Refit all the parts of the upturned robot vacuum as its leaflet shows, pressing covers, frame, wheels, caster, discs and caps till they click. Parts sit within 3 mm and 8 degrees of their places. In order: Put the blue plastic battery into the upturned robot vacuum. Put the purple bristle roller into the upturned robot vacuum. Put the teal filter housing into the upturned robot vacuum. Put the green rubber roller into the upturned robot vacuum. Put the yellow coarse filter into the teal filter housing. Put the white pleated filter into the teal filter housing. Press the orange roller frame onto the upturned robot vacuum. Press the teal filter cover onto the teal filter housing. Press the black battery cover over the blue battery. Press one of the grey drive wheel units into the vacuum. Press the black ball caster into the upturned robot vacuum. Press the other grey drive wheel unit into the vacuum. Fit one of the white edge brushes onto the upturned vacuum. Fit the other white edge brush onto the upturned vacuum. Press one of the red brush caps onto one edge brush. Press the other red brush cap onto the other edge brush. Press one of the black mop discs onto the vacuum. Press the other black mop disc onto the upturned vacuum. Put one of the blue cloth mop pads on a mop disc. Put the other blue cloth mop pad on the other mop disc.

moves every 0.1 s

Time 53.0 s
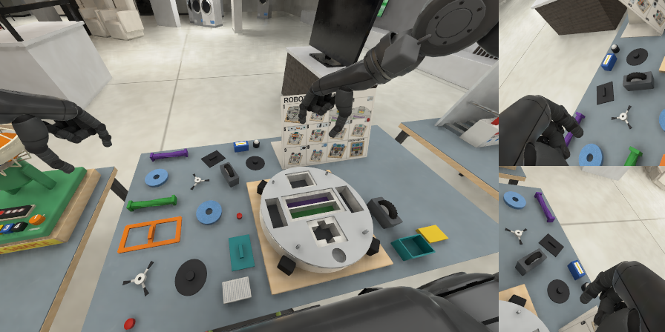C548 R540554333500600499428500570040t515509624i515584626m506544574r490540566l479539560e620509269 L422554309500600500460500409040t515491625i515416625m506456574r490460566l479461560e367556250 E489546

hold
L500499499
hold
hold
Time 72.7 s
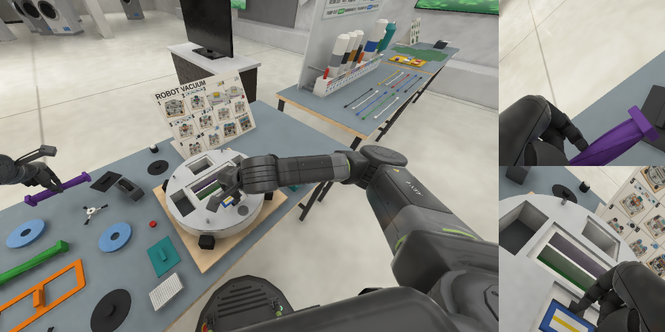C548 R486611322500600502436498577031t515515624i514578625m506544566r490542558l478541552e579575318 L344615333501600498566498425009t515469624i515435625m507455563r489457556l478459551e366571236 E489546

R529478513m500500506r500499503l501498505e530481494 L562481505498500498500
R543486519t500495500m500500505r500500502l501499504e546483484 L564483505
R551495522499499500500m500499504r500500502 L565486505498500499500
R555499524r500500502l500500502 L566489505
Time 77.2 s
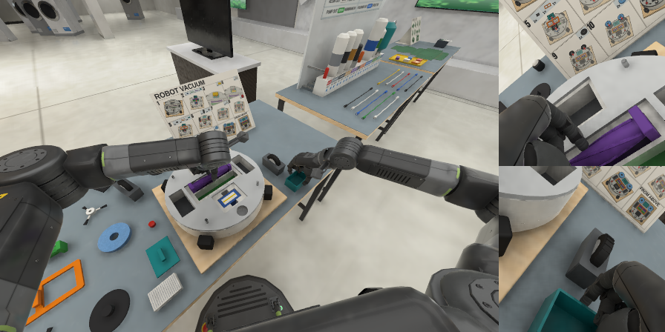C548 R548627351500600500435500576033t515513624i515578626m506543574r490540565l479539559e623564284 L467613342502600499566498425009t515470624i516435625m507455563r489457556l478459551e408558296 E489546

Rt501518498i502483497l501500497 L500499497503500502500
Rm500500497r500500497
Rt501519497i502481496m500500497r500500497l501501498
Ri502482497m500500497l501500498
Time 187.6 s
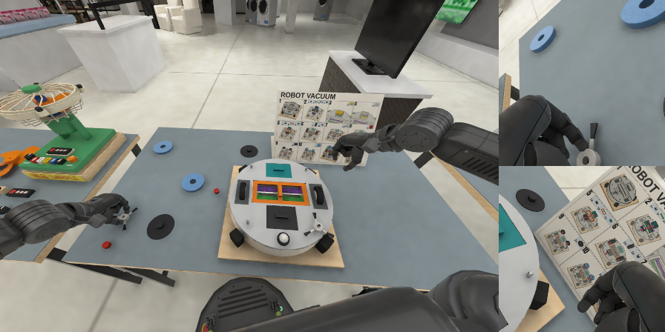C548 R576598344500600500464500593021t515522624i515572625m506544574r490540566l478539560e634549260 L393634315500600500493500400010t515472624i516437625m507457571r490460563l479460557e362557224 E489546

L500500501t501491498i501508498m500500497r500500497l501499498
Lt501493499i501506499m500500497r500500497l501499498
Lm500500497r500500497l500499498
Lt501493498m500500497r500499497l500500498
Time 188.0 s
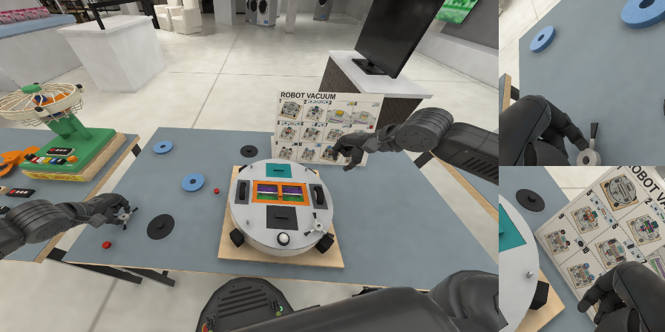C548 R576598344500600500464500593021t515522624i515572625m506544574r490540566l478539560e634549260 L393634316500600500493500400011t515472624i516435625m507456567r490460560l479459554e362557224 E489546

Li500507498m500500497l500500498
hold
L500494500
L501485500m500499499r499498499l500499499
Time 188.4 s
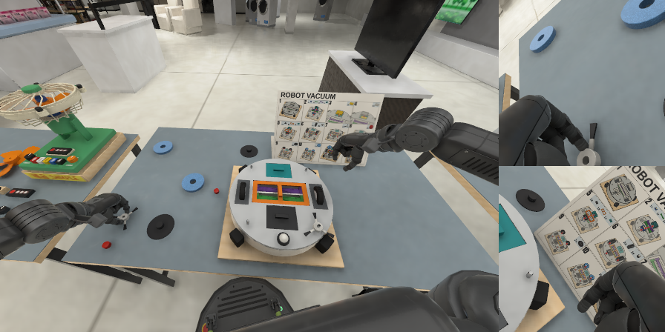C548 R576598344500600500464500593021t515522624i515572625m506544574r490540566l478539560e634549260 L393634316500600500493500400011t515472624i515436625m507456564r491459557l479459552e362557224 E489546

L510479499501504500500
L526480497500511500500
L542482495500518500500
L552484494500522500500e500497514
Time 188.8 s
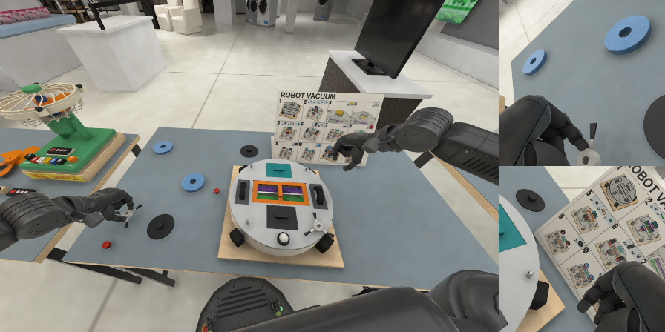C548 R576598344500600500464500593021t515522624i515572625m506544574r490540566l478539560e634549260 L403626314500600500479500402011t515472624i515436625m507456564r490458557l478458551e362556224 E489546

L556485494500523500500
L558485494499524500500
L557486493499524500500t500491498i501509498
L557485493500524499500t500492498i501508498
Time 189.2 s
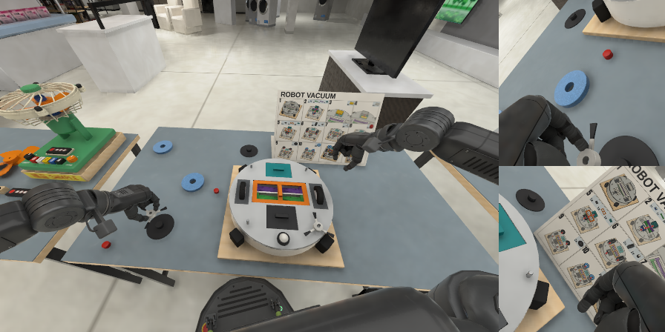C548 R576597344500600500464500593021t515522624i515572625m506544574r490540566l478539560e634549260 L426619311499600500447500415011t515472624i515436625m507455564r490458557l478458551e362555234 E489546

L558485493500525499500i501507498
L558486493499525500500
L558485493500524500500e513495547
L557485493500524499500
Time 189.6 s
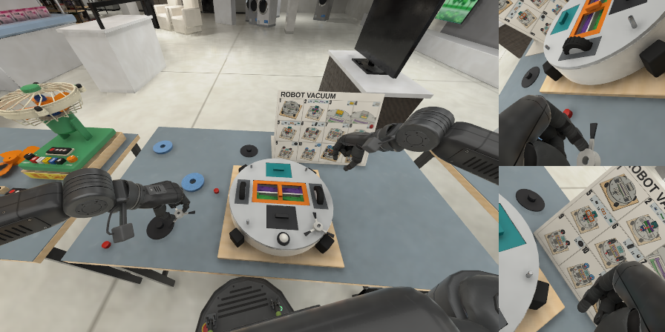C548 R576597344500600500464500593021t515522624i515572625m506544574r490540566l478539560e634549260 L451613308499600500420500440011t515472624i515436625m507456564r490458557l478458551e367555252 E489546

L556486493500524499500i501508498
L557486492500524500500t501493499
L557485493500524500500
L556486493500524499500i501507498
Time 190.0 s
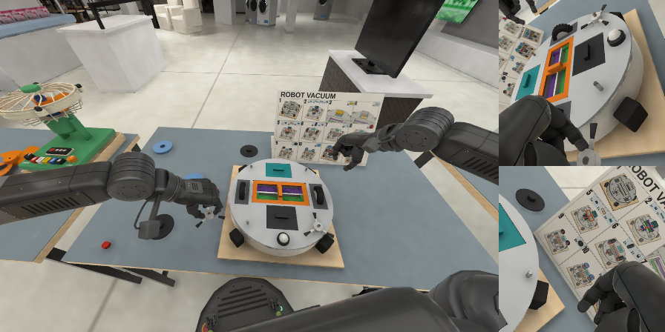C548 R576598344500600500464500593021t515522624i515572625m506544574r490540566l478539560e634549260 L475607304499600500404499471011t515472624i515436625m507456564r490458557l478458551e379553273 E489546

L553488493500523499500e542495545
L547492493500520500500t501491498i501509498
L537496495500516500500t501489497i502510497r500499499
L527502496500512499500t501487497i502512497m500499499
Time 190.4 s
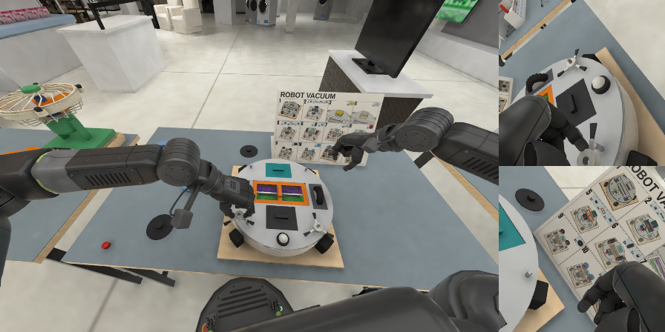C548 R576598344500600500464500593021t515522624i515572625m506544574r490540566l478539560e633549260 L495604302499600500400499501011t515472624i515436625m507456564r490457556l478458551e395552289 E489546

L515503497500507499500t501486496i502514496
L506502498t501488497i501512497
Lt501493498i501507498
hold
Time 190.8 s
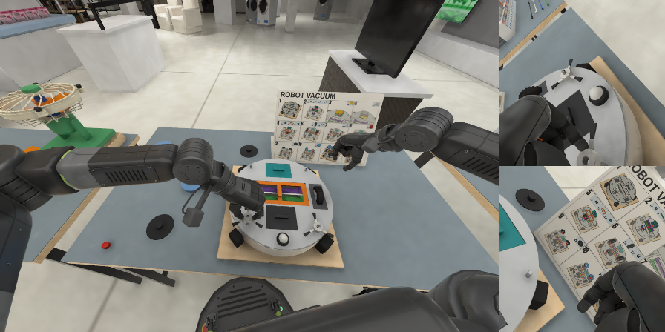C548 R576598344500600500464500593021t515522624i515572625m506544574r490540566l478539560e633549260 L500605301500600500400500507011t515472624i515436625m507455563r490457556l478458551e399554292 E489546

hold
Lm500501501
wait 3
L498502498
L497505497
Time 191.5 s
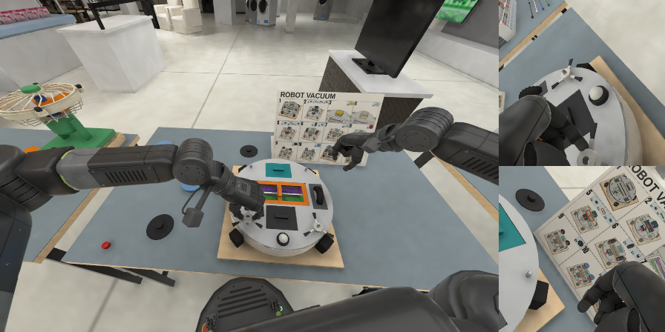C548 R576598344500600500464500593021t515522624i515572625m506544574r490540566l478539560e633549260 L499606301500600500400500507011t515472624i515436625m507456564r490457556l478458551e399554292 E489546

L498507497
L499506498
L499505499
L499505500
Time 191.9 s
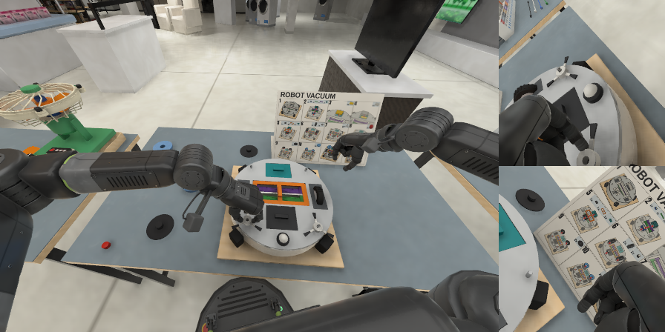C548 R576598344500600500464500593021t515522624i515572625m506544574r490540566l478539560e633549260 L499608300500600500400500507011t515472624i515436625m507456564r490457556l478458551e399556292 E489546

L499506500
L499507499
L499507499
L499505500
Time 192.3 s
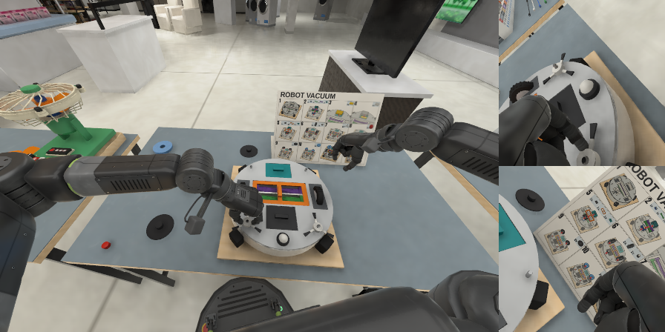C548 R576598344500600500464500593021t515522624i515572625m506544574r490540566l478539560e633549260 L499612300500600500400500507011t515472624i515436625m507456564r490457556l478458551e399558292 E489546

L499502500
L499500499
hold
hold
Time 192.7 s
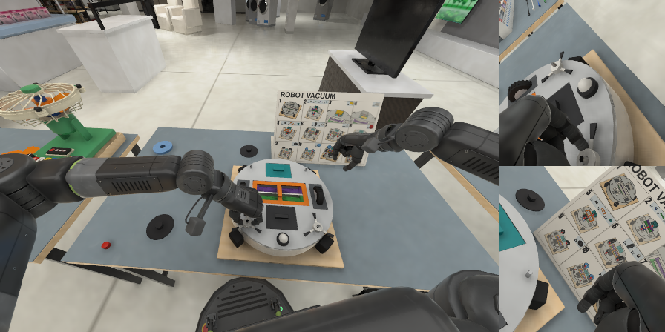C548 R576598344500600500464500593021t515522624i515572625m506544574r490540566l478539560e633549260 L499612300500600500400500507011t515472624i515436625m507456564r490457556l478458551e399558292 E489546

R485500499500495500500 L499500500t500495499i500505499r500500501
R471502499500489500500 Lt500498500i500502500r500501500
R457504498500484500500 L499500500t500501500i500499500r500500499
R448505498500481500500 Lt500501500i500499500r500500499
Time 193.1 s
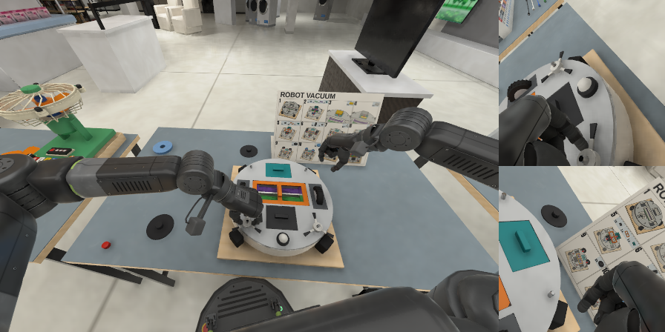C548 R563599344500600500449500586021t515522624i515572625m506544574r490540566l478539560e632551267 L499613300500600500400500507013t515473624i515434626m507456564r490457556l478458551e399558292 E489546

R441506498500478500500 Lt500502500i500498500
R437507498500477500500 L499498499t500502500i500498500
R437507498500476500500 L499488499t500504500i500496500m500500502r500500502l500501501
R438506497500476500500e471512546 L496479499t500502500i500498500m500501505r500501504l500502504e497485499
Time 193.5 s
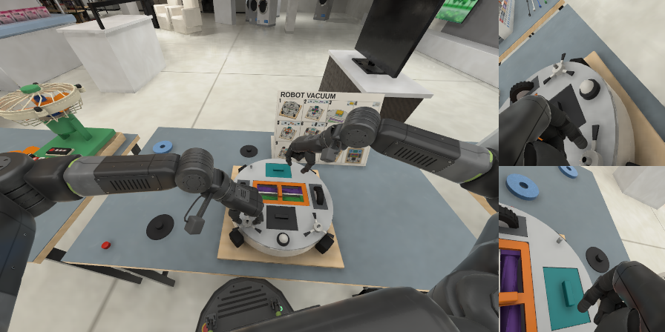C548 R537603343500600499423501563021t515522624i515572625m506544574r490540566l478539560e624558285 L499610300500600500400500507018t515476624i515431626m507456565r490457557l478459552e399557291 E489546

R437506497500476500500e466510546 L484478498500496500500t500502500i500497500m499500506r500501503l500501503
R437506497501477501500e461511544 L469483497500491500500m499500506r500502506l501501506
R436506497501477501500e457513541 L454494495500487499500m500500505
R436506497500476500500e452512539 L444503494500485500500t500501500m500501504r500501505l501501504
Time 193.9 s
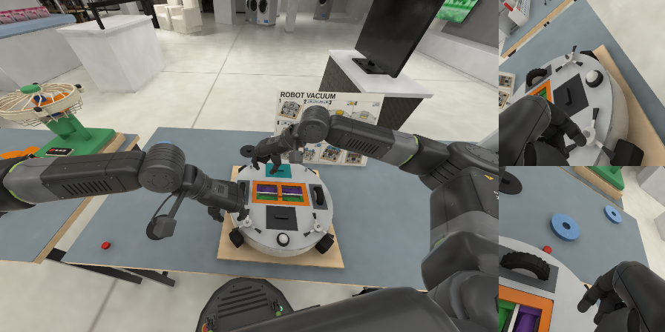C548 R510606343500600500406500533021t515522624i515572625m506544574r490540566l478539560e607562304 L484605299500600501400500493019t515477624i515428626m506456572r490460563l479461558e387553283 E489546

R436507496500476500500e448510536 L440508494500484500500m500500502r500500502
R438507497500476500500 L440510495500484500500m500500502r500500502
R439507497501477501500 L441510494500484500500
R441510497501478501500 L440510494500483501500
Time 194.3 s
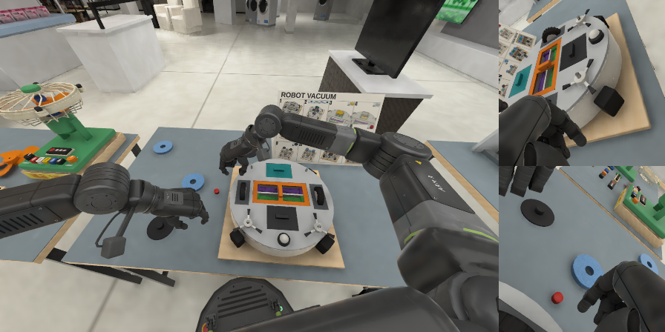C548 R484609342500600500400500499021t515522624i515572625m506544574r490540566l478539560e585567318 L460609297501600501405501469020t515477624i515428626m506457574r490460566l479461559e370554258 E489546

R453521497500482501500 L440510494500483501500
R468530498500487501500 L441510495499484500500
R481530499501492500500 L442510495499484500500
R489524499501496500500 L442509495500484501500
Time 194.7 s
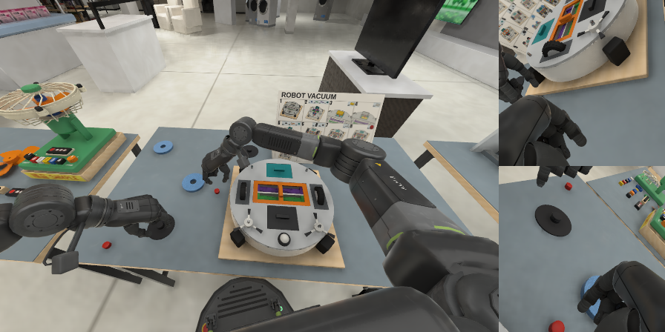C548 R472621342501600500402501481021t515522624i515572625m506544574r490540566l478539560e568573322 L434614296501600500415501447020t515477624i515428626m506457574r490460566l479461559e363554230 E489546

R496513500 L443509495500484501500
R500504500500499501500 L441510495500483501500
L442510495500483500500
R501499499 L444509495500484500500
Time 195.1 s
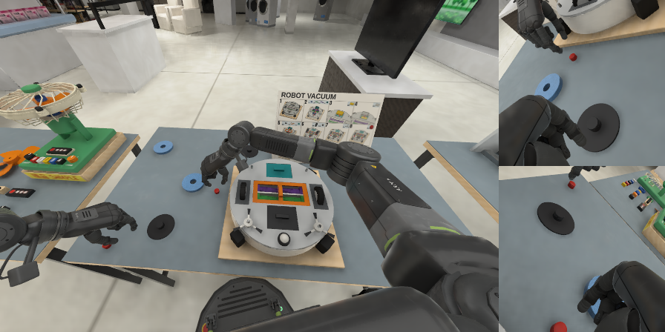C548 R471623342500600500402500480021t515522624i515572625m506544574r490540566l478539560e566576322 L409618294501600501431501428020t515477624i515428626m506457574r490460566l479461559e363552210 E489546

L450508496500486500500
L457508496499488501500e503499482
Re500495502 L467508497500491501500e503502488
L477508498500493500500
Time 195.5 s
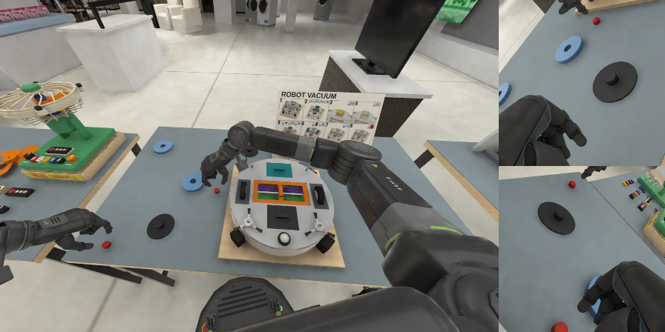C548 R471623342500600500402500480021t515522624i515572625m506544574r490540566l478539560e566575322 L392622293501600500443501418020t515477624i515428626m506457574r490460566l479461559e365551202 E489546

L489504499
L497502499
R501499500 L501499500500500501500
hold
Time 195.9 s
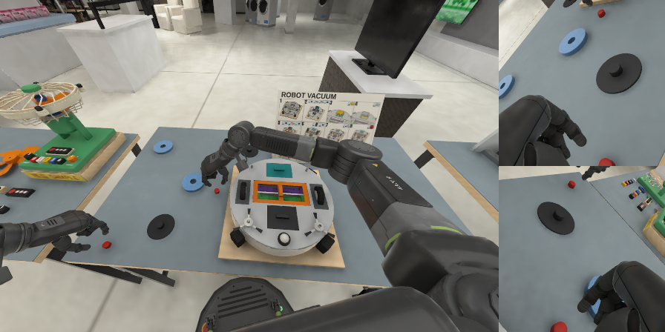C548 R471623342500600500402500480021t515522624i515572625m506544574r490540566l478539560e566574322 L390623293500600500445500417020t515477624i515428626m506457574r490460566l479461559e365551201 E489546

hold
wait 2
R502499500 L502498500
L503498500
R502499500
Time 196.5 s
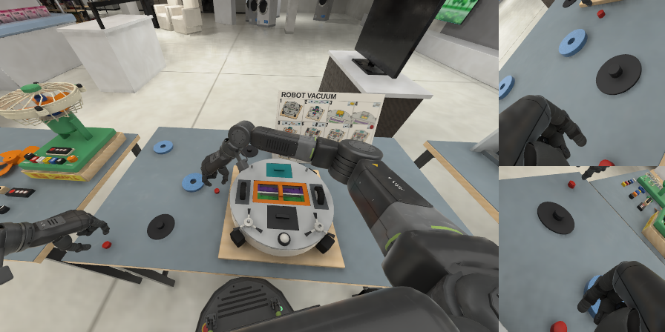C548 R471623342500600500402500480021t515522624i515572625m506544574r490540566l478539560e566574322 L391623293500600500445500417020t515477624i515428626m506457574r490460566l479461559e365551201 E489546

L502499500
hold
hold
R498509500
R496518500
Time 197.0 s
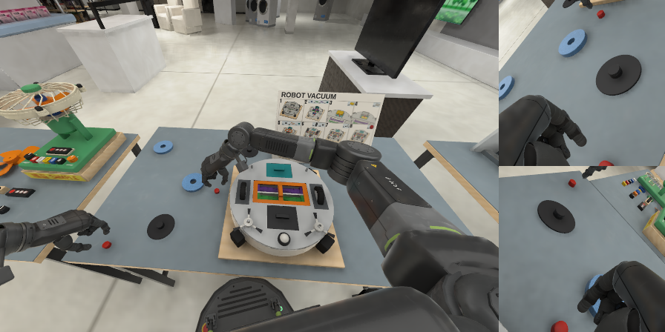C548 R470626342500600500402500480021t515522624i515572625m506544574r490540566l478539560e566575322 L391623293500600500445500417020t515477624i515428626m506457574r490460566l479461559e365551202 E489546

R497521499
R500517500t500502500i500497500
R501514500t500504500i500495500
R501510500t500504500i500495500
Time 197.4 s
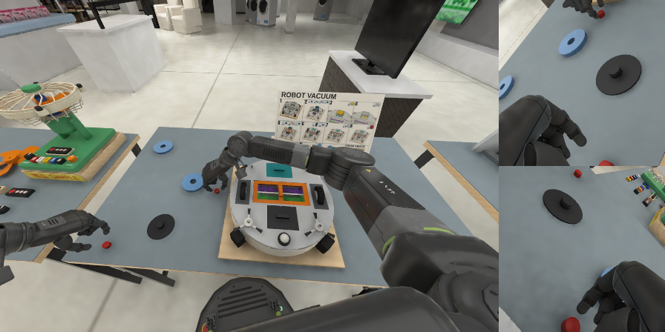C548 R470633342500600500402500480016t515525624i515569625m506544574r490540566l478539560e564579321 L391623293500600500445500417020t515477624i515428626m506457574r490460566l479461559e365551202 E489546

R501506499t500504500i500495500
R501503499t500504500i500495500
Ri501495500
Rt500504500i501494500
